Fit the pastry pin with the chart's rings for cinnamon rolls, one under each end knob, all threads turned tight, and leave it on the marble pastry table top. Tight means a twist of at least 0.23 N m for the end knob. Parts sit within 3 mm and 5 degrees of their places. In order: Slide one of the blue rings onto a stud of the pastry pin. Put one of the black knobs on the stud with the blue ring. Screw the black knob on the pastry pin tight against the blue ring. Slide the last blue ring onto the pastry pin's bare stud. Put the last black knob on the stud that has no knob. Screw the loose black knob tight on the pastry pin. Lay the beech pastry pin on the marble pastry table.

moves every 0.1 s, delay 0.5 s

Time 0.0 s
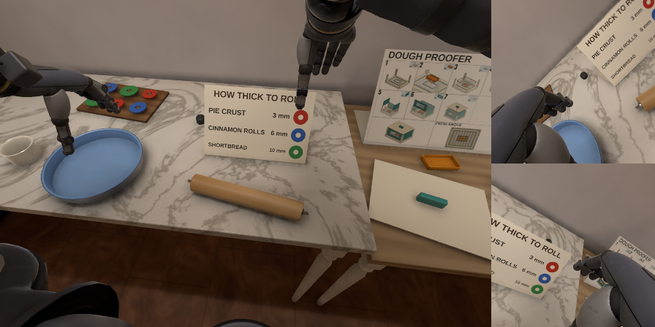C549 R528558349500600500532500595096t515488623i521606624m504606625r487607622l472604602e591525289 L430571336500600500468500405096t515512623i521394624m504394625r487393622l472396602e369525252

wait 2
Li501500500r500511501l500502501
Li502500500m501500500r500542494l502524507
Li502500500m502500500r502563467l506554496
Lr503549448l507560467
Ll504536455
Ll501509467
Ll500499488
Lr500499495l501500495
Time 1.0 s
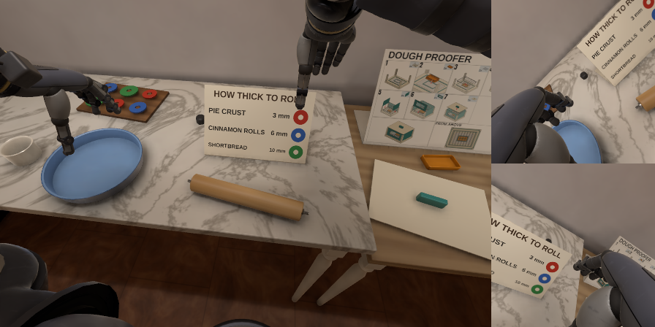C549 R528558349500600500532500595096t515488623i521606624m504606625r487607622l472604602e591525289 L430571336500600500468500405096t515512623i523395624m505394625r488440612l475426609e369525252

Ll501499496 B500500504
Lr500500498l501500498 B500500514
Lr500500499l500499499 B500500528
R498500500 L498500499 B500500541
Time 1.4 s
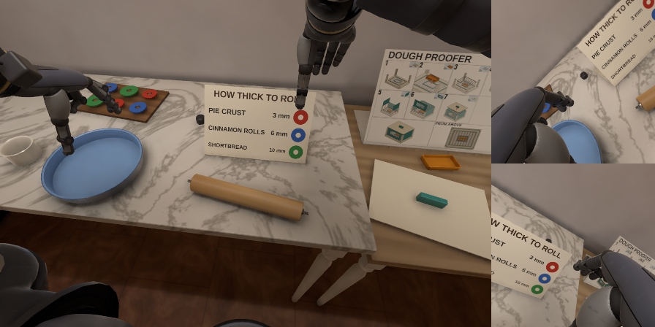C549 R528558349500600500532500595096t515488623i521606624m504606625r487607622l472604602e591525289 L430571336500600500468500405096t515512623i523394624m506394625r490461571l478462564e369525252

B500500553
B500500562
B500500570
R499499500 B500500574
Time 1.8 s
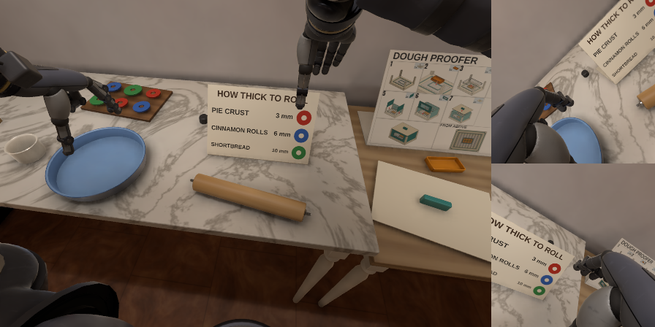C549 R528558349500600500532500595096t515488623i521606624m504606625r487607622l472604602e591525288 L430571336500600500468500405096t515512623i523394624m506394625r490460567l479461560e369525253

B500500577
L499500499 B500500576
R500500499 B500500573
B500500567
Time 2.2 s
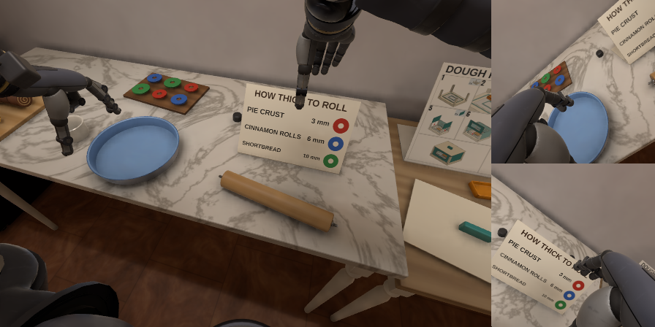C549 R528558349500600500532500595096t515488623i521606624m504606625r487607622l472604602e593525287 L430571336500600500468500405096t515512623i523394624m506394625r490460566l479461560e370524255

B500500559
L502499500 B500500549
R502500500 B500500538
B500500525
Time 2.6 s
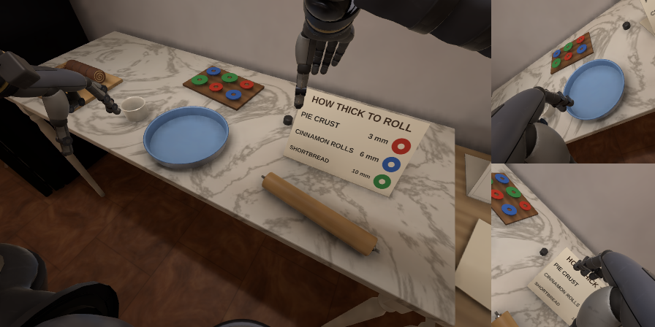C549 R527558349500600500532500595096t515488623i521606624m504606625r487607622l472604602e592525287 L429572336500600500468500405096t515512623i523394624m506394625r490460566l479461560e370524255

R502500500 L501500501 B501500511
R502500499 L502500501 B507500501
B519500498
B534500499
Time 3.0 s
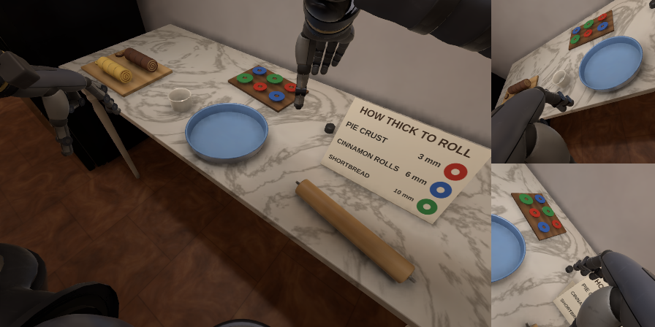C549 R527558349500600500532500595096t515488623i521606624m504606625r487607622l472604602e591525290 L430571336500600500468500405096t515512623i523394624m506394625r490460566l479461560e370524252

B547500500
R502503507 B556500500
B560500500
B559500500
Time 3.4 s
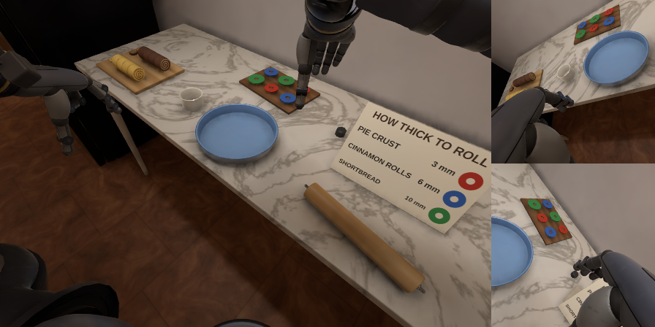C549 R528557349500600500532500595096t515488623i521606624m504606625r487607622l472604602e591525290 L430571336500600500468500405096t515512623i523394624m506394625r490460566l479461560e369525252

B555500500
B546500500
B534500500
B519500500
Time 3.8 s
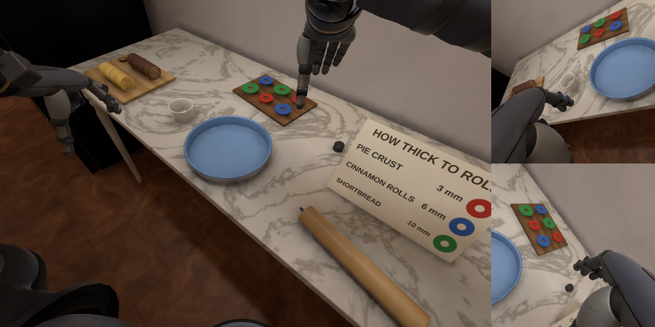C549 R528558349500600500532500595096t515488623i521606624m504606625r487607622l472604602e590525286 L430571336500600500468500405096t515512623i523394624m506394625r490460566l479461560e368524249

B507500499
B500500493
B499500482
B499500471
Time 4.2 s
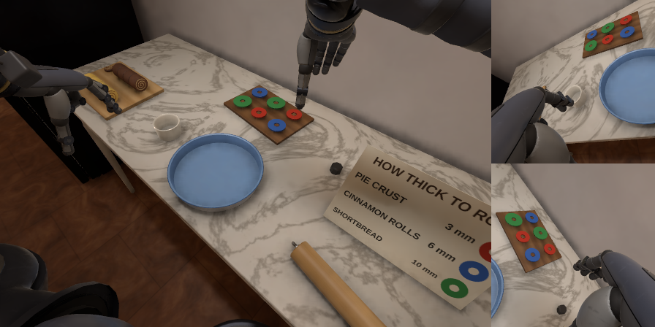C550 R528558349500600500532500595096t515488623i521606624m504606625r487607622l472604602e590525287 L430572336500600500468500405096t515512623i523394624m506394625r490460566l479461560e368524249

R503502502 L503501503 B500500461
B500500453
R502500499 B500500445
L501499498 B500500438
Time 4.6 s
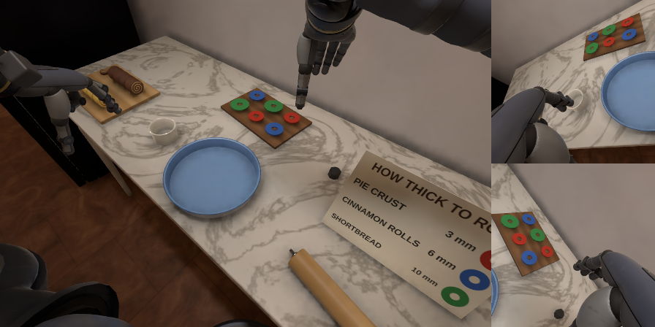C549 R528558349500600500532500595096t515488623i521606624m504606625r487607622l472604602e591525291 L430571336500600500468500405096t515512623i523394624m506394625r490460566l479461560e369525252

L501499499 B500500431
R501500500 B500500426
B500500423
B500500420
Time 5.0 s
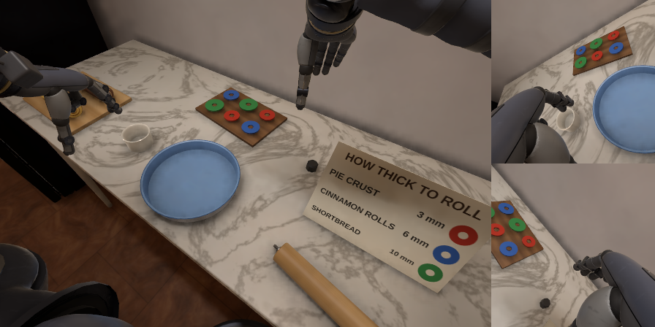C549 R528558349500600500532500595096t515488623i521606624m504606625r487607622l472604602e590525291 L430572336500600500468500405096t515512623i523394624m506394625r490460566l479461560e369525249

B500500418
B500500418
B500500419
B500500421
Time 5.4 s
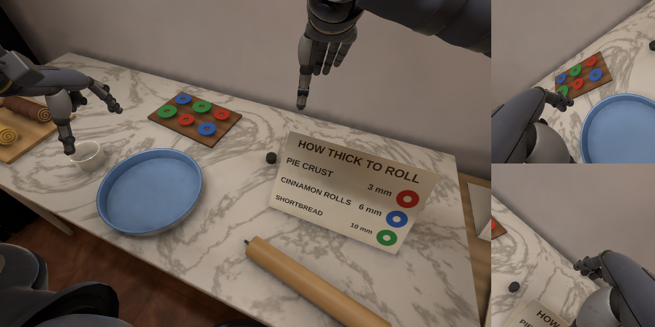C549 R528558349500600500532500595096t515488623i521606624m504606625r487607622l472604602e589525292 L430571336500600500468500405096t515512623i523394624m506394625r490460566l479461560e368525249

B500500425
B500500430
B500500436
B500500442
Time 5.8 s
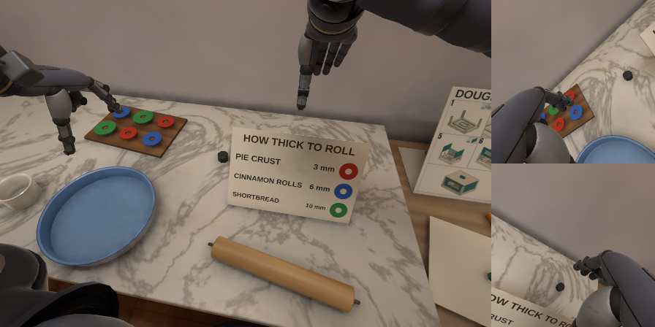C549 R528558349500600500532500595096t515488623i521606624m504606625r487607622l472604602e589525292 L430571336500600500468500405096t515512623i523394624m506394625r490460566l479461560e368525249

B500500451
B500500459
R499500500 L499500499 B500500469
B500500478
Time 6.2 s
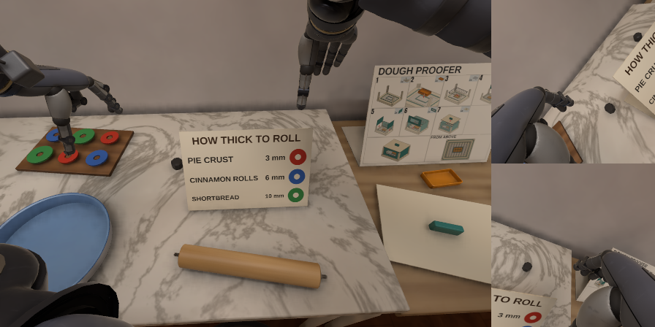C549 R528558349500600500532500595096t515488623i521606624m504606625r487607622l472604602e590525291 L430571336500600500468500405096t515512623i523394624m506394625r490460566l479461560e368525250

R498499500 B500500489
L498500499
hold
hold
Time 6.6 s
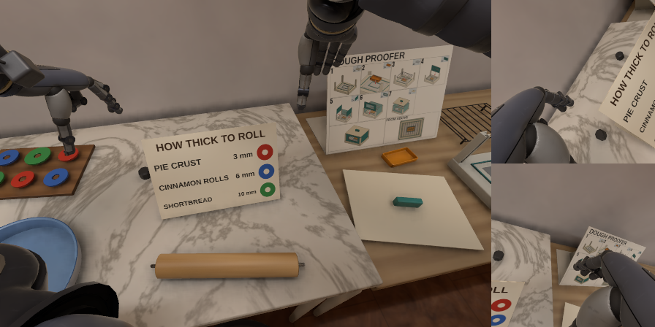C549 R528558349500600500532500595096t515488623i521606624m504606625r487607622l472604602e590525290 L430571336500600500468500405096t515512623i523394624m506394625r490460566l479461560e369525251

R500500500
hold
hold
hold
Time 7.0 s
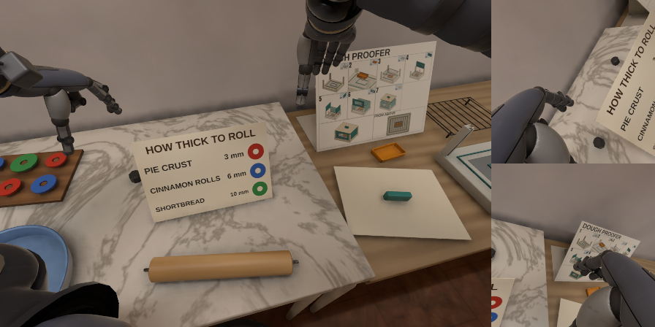C549 R528558349500600500532500595096t515488623i521606624m504606625r487607622l472604602e591525289 L430571336500600500468500405096t515512623i523394624m506394625r490460566l479461560e369524252

hold
R500495500e500496500 L500495500e500496500
R500488500e500488500 L500488500e500488500
R500480499e500480500 L500481500e500481500
R500475499e500477500 L500475499e500478500
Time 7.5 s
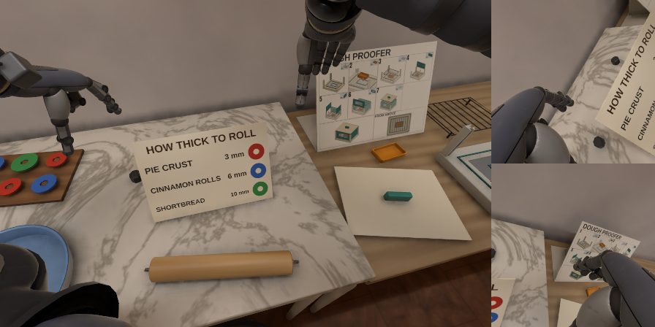C549 R528558349500600500532500595096t515488623i521606624m504606625r487607622l472604602e591525289 L430571336500600500468500405096t515512623i523394624m506394625r490460566l479461560e369524252

R500472499e499475499 L500472499e500478500
R500476500e500477500 L500476500e500479500
R501479500e500479500 L501479500e500479500
R501481500e500480500 L501480500e500479500
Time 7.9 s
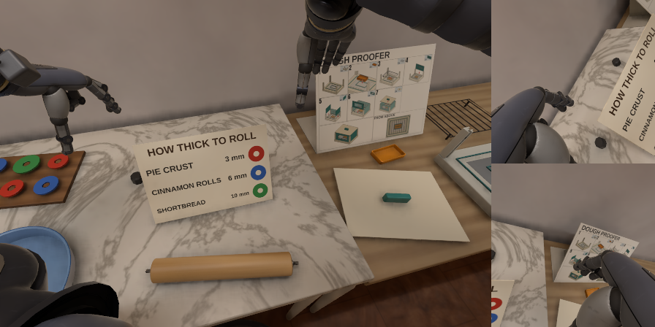C549 R528557349500600500532500595096t515488623i521606624m504606625r487607622l472604602e591526289 L430571336500600500468500405096t515512623i523394624m506394625r490460566l479461560e369526252

R500481500e500480500 L500480500e500480500
R500481500e500480500 L500481500e500480500
R500485500e501483501 L500485500e500480500
R500492500e501489501 L500492500e500486500
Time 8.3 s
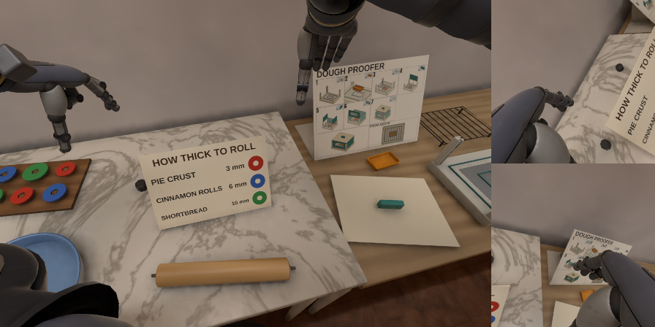C549 R528556349500600500532500595096t515488623i521606624m504606625r487607622l472604602e590525289 L430570336500600500468500405096t515512623i523394624m506394625r490460566l479461560e369526252

hold
hold
hold
hold
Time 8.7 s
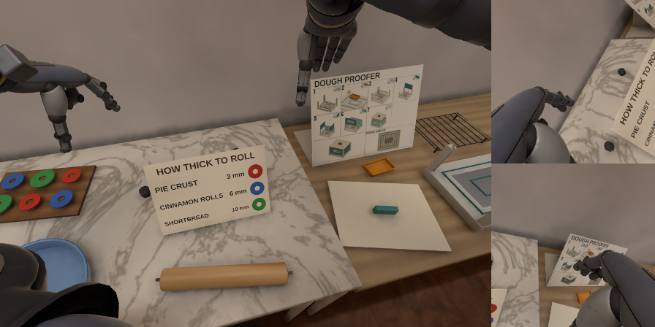C549 R528556349500600500532500595096t515488623i521606624m504606625r487607622l472604602e590525289 L430570336500600500468500405096t515512623i523394624m506394625r490460566l479461560e369525252

R501500494500502500500t500502501i500498501m500498500r500498500l500498501 L494502500t500498501i500504501m500502500
R501504488500505500500t500510501i500490501m500489500r500489500l500492504 L487507502500499500500t500490501i500514501m500511500
R500512479500512500500t500511501i500489501m500488500r500488500l500492504e499490497 L475514506500496500500t500489501i500514501m500512500
R499520472500521500500t500512500i500489500m500488500r500489500e494479495 L464521509500492500500t500488500i501505500m500512500
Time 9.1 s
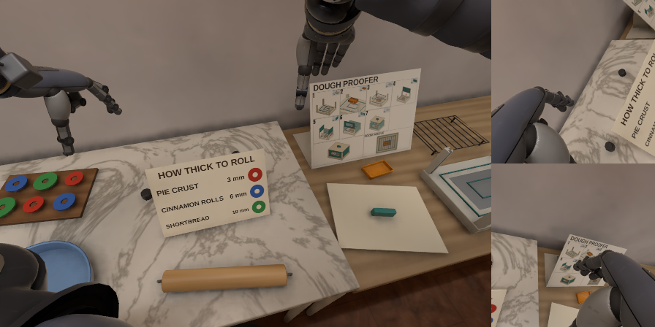C549 R528558349500600500532500595096t515488623i521606624m504606625r487607622l472604602e591525289 L430572336500600500468500405096t515512623i523394624m506394625r490460566l479461560e369524252

R498526466500530500500t500506501i500498500m500499500r500495500l501496502e483470495 L453526511500488500500t500495500i501503500m500505500
R497530463499536500500t501520500i500490501m500495500r500497500l501496502e472464495 L447529513500486500500t500497500i500502500
R496532463499540500500t500506500i500498500m500498500e464466497 L444530514501484500500t500489501i499507500m500505500r500499498l500500498
R495532465500542499500t500513499i500493500m500495500r500499500e459474500 L444531514501482501500t500496500i500499500m500501500r500499500l500501500
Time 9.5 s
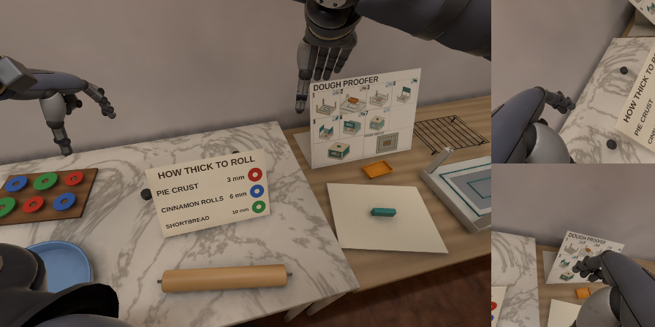C549 R528559346500600500537500593089t515495624i521598626m504599625r488599622l472599605e591525289 L426574337500600500469500405087t515505624i523405626m506401625r490460566l479461560e369524250

R494532467500543499500t499491499i500503499m500499500e462492507 L444531514500481501500t500501500i500499500r500500501
R493531469499543500500e476520518 L445530514500481501500l500500501
R492532471499543501500t500490500m500501500e489547527 L446530514500480500500
R491532472499543501500e493552525 L446530514500479501500
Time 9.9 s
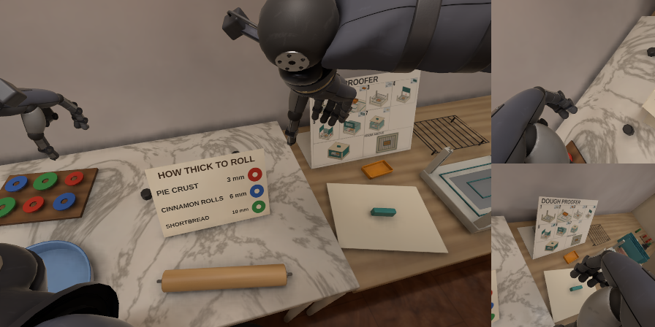C549 R527571331499600500574500567063t516511625i521588626m504591625r488592622l473593608e585514287 L406585342501600499486500401073t515497624i524410626m506409625r490460566l479461560e370523246

R489533472499543500500e494550519 L446530515500479501500
R487532473499543500500e497543513 L445530514501479501500
R484533474500543500500e500546510 L444530513501480500500
R483534475500543500500e505550507 L445530514500481500500
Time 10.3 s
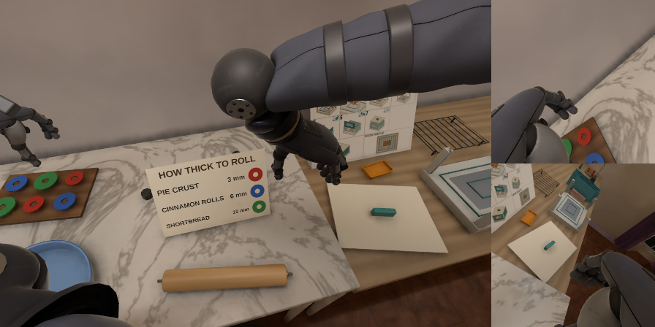C549 R525584317500600501599500510069t515506624i521590625m504589625r488591622l473592608e571511290 L382598348501600500514500401070t515495625i524410626m506410625r490460566l479461560e370524249

R481535476500542501500e506551504 L446530515500481501500
R479536479500542501500e507549500 L446530515500482501500
R475538481500540500500e504552497 L446531514501483501500
R471539483500537500500e502557493 L447532513501484501500
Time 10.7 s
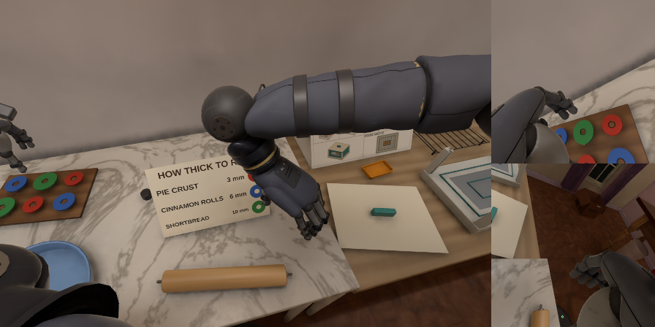C549 R519598306500600500586500449072t515504624i521590625m504590625r488591622l473592608e569531299 L358612354500600500543500410071t515496625i524410626m506410625r490460566l478461560e368529257

R465540487500528501500e491553492 L452531512500488500500
R462541492500519501500e479550491 L461528511500492500500
R465538497500509500500e472538492 L475522508
R471532501e471529492 L487516505501498501500
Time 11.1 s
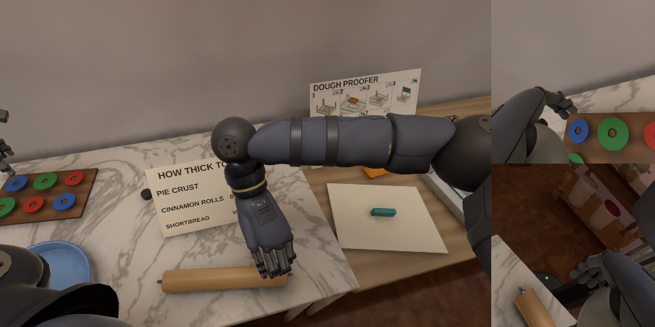C549 R510614296500600500541500409072t515504624i521590625m504590625r488591622l473592608e571552300 L335625360501600499566499424071t515496625i524410626m506410625r490460566l478461560e367538270

R481523502501500501500e479521493 L495508502
R492516501e490516494
R498507501
R500502500
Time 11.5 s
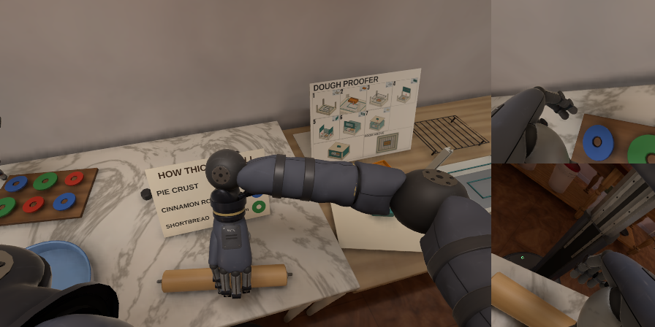C549 R495631291501600499505499400072t515504624i521590625m504590625r488591622l473592608e567575297 L316637364501600500576499435071t515496625i524410626m506410625r490460566l478461560e371552285

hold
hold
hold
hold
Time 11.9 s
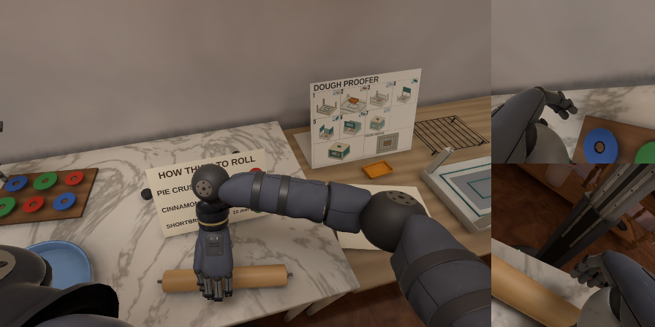C549 R489640292500600500504500400072t515504624i521590625m504590625r488591622l473592608e558585295 L314640365500600500577500436071t515496625i524410626m506410625r490460566l478461560e373557289

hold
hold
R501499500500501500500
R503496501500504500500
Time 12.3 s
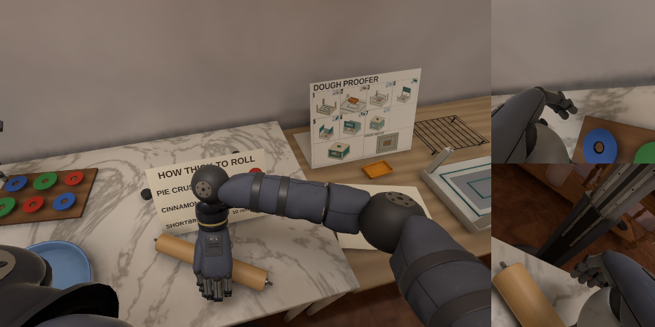C549 R488641292500600500504500400072t515504624i521590625m504590625r488591622l473592608e557585294 L314640365500600500577500436071t515496625i524410626m506410625r490460566l478461560e373557289

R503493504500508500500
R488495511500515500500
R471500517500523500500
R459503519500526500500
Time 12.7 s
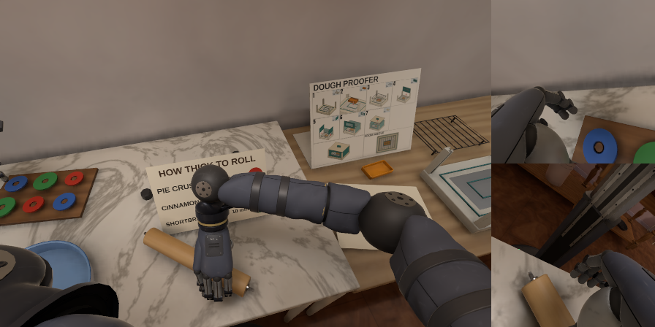C549 R488640292500600500504500400072t515504624i521590625m504590625r488591622l473592608e557585294 L314640365500600500577500436071t515496625i524410626m506410625r490460566l478461560e373557289

R458504518500524500500
R468504513500517500500
R481503507500510501500
R492502503501505501500
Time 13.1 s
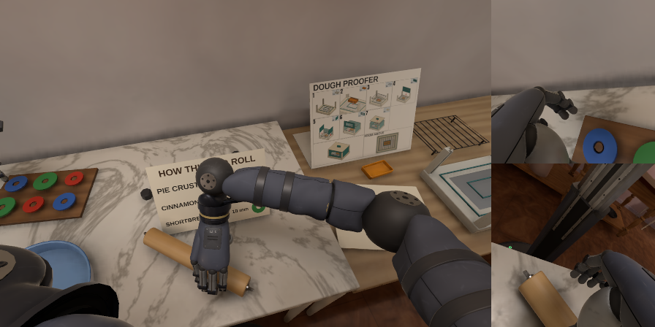C549 R485639296500600500487500401072t515504624i521590625m504590625r488591622l473592608e558585295 L314640365500600500577500436071t515496625i524410626m506410625r490460566l478461560e372557289

hold
hold
hold
hold
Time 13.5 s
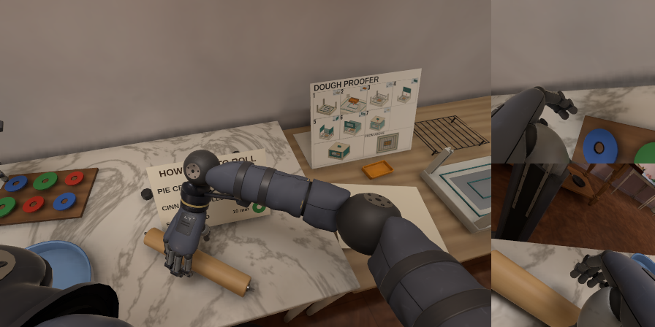C549 R471640302501600499458500409072t515504624i521590625m504590625r488591622l473592608e549585294 L314640365500600500577500436071t515496625i524410626m506410625r490460566l478461560e373557289

R500505500e499507499 L500505500e500505500
R501513500e499515499 L500513500e500513500
R501520499e500520499 L501520500e500520501
R500522500e500520500 L500521500e500521501
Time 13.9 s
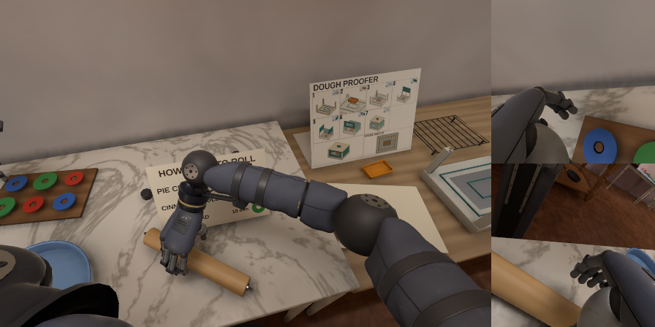C549 R469641303500600500456500410072t515504624i521590625m504590625r488591622l473592608e547586294 L314640365500600500577500436071t515496625i524410626m506410625r490460566l478461560e373557289

R500519500e499520501 L500519500e500519500
R500511499e500514501 L500511500e499513499
hold
hold
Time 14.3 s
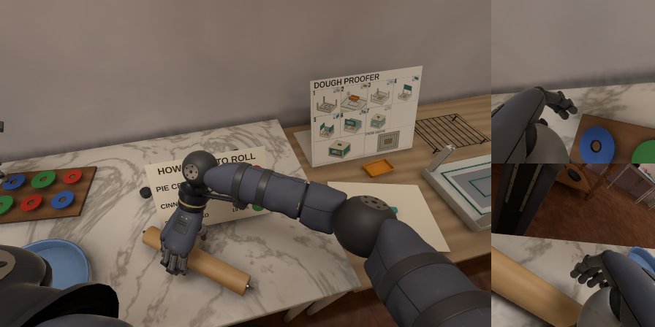C549 R469641303500600500456500410072t515504624i521590625m504590625r488591622l473592608e547585294 L314641365500600500577500436071t515496625i524410626m506410625r490460566l478461560e373556290

hold
hold
hold
R500501500 L501501500
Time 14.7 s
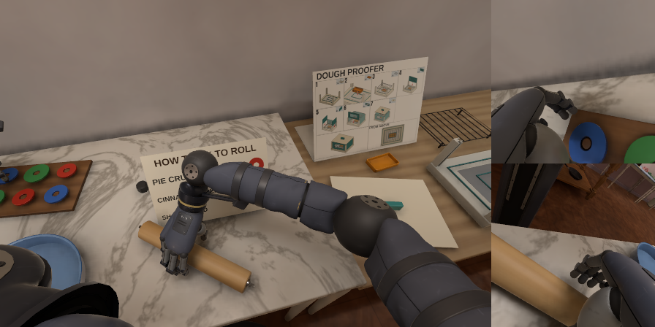C549 R469641303500600500456500410072t515504624i521590625m504590625r488591622l473592608e547586293 L314640365500600500577500436071t515496625i524410626m506410625r490460566l478461560e373557289

R501503500 L503501499
R502505500 L505503499
R503507500 L506505499
R502508499 L505508500
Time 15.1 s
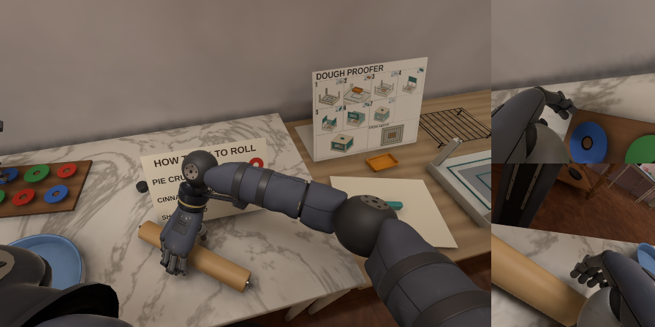C549 R469641303500600500456500410072t515504624i521590625m504590625r488591622l473592608e547586294 L314640365500600500577500436071t515496625i524410626m506410625r490460566l478461560e373557289

R500508500 L502509500
R500506500 L501508500
R500504500 L500504500
hold
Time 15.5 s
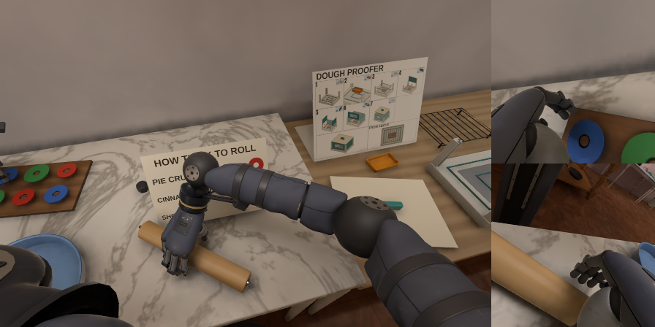C549 R470642303500600500456500410072t515504624i521590625m504590625r488591622l473592608e547587293 L315641365500600500577500436071t515496625i524410626m506410625r490460566l478461560e372557289

hold
Rt500504500i500495500m500496500r500496500l500496501 Lt500497500i500503500m500504500
Rt500505500i500494500m500495500r500495500 Lt500496500m500505500
Rt500505500i500494500m500495500r500495500l500494501 Lt500496500i500503500m500505500
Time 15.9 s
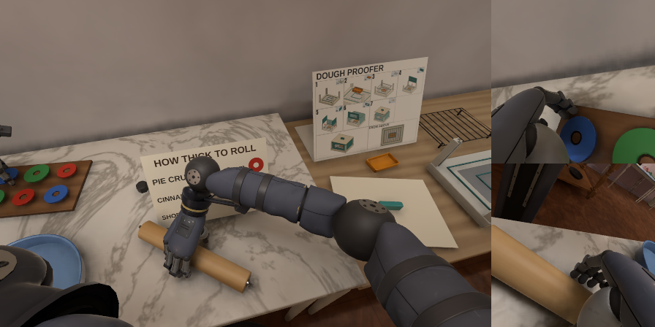C549 R470645303500600500456500410072t515504624i521590625m504590625r488591622l473592608e547588292 L316645365500600500577500436071t515496625i524410626m506410625r490460566l478461560e373558290

Rt500504500i500494500m500495500r500495500l500495500 Lt500496500i500504500m501505500
Rt500504500i500495500m500495500r500495500l500496500 Lt500496500i500504500
Rt500504500i500495500m500495500r500495500l500496500 Li500504500m500503500
Rt500504500i500495500m500495500r500495500l500496500 Lt500495500m500503500r500500499
Rt500504500i500499500m500495500r500495500l500496500 Lt501483498i500507499m500508498r500500497l501500498
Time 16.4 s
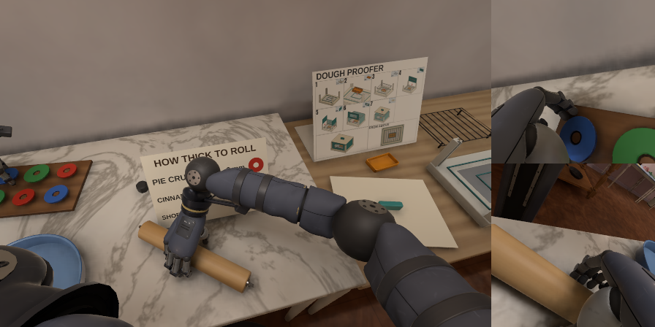C549 R470646303500600500456500410065t515507624i521586625m504587625r488588622l473589609e547588293 L316645365500600500577500436066t515494625i523413626m506413625r490460566l478461560e373558290

Rt500504500i500501500m500495500r500495500l500496500 Lt501473496i499511499m500513497
Rt500504500m500495500r500495500l500496500 Lt501479497i499509499m500511498r500500497l501500497
Rt500501500i500499500m500499500r500495500l500495500 Lt500487499i499505500m500507499r500500497
Rt501517497i500490499m500496498r500498500 Lt500491499i500503500m500505499r500500497l501500497
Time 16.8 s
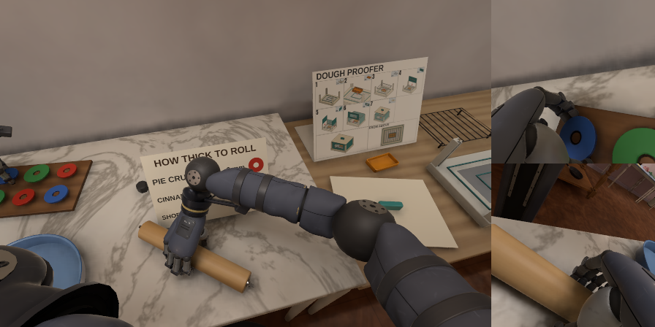C549 R470646303500600500456500410054t515512624i521579625m504581625r488581622l473582609e547588293 L316645365500600500577500436058t515490625i523417626m507417625r490460566l478461560e373558290

Rt502533491i500482497m500492497r500496499 Lt499495500i500501500m500504500r500500497
Rt504543485i499479495m500488496r500493498 Lt499497500i500501500m500503500r500500497l500500498
Rl500498500 Lt499498500i500499500m500502500r500499498l500499498
Rt504542484i499477494m500485496 Lt500499500l500499499
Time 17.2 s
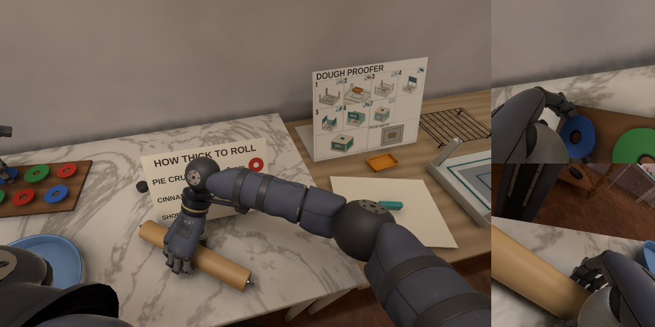C549 R470646303500600500456500410047t515515625i521579625m504575626r488576622l473577609e547588293 L316645365500600500577500436053t516487625i524419625m507418625r490460563l479461557e373558290

Lt500498500r499498500l500499500
Rm501485496l500497500 Lt500494499i500502500m500504499
Lt500490499i499504500m500505499r499499499l500499499
Lm500506499r500499498
